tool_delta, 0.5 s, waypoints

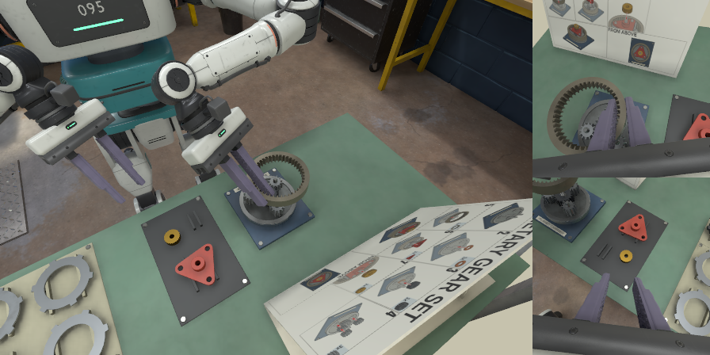R -288 472 325, 42 86 -28, -55 0 -84, 40. L -16 480 309, 54 76 -35, -54 0 -84, 16. Camera 591, -2 81 59, 100 2 0

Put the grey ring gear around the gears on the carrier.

R500500500 L471516510501500501484
